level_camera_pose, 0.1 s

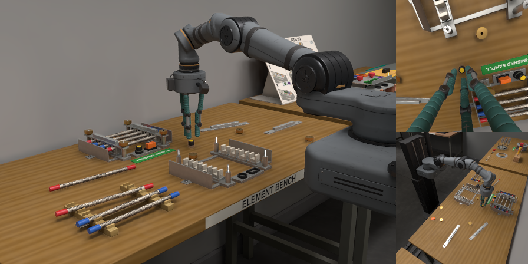R -29 439 1447, 1 100 -1, -29 -1 -96, 26. Base. Camera 487, 0 29 96, 100 1 0
R493610612501600499471499404026 B500500500

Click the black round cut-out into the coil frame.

R493611612
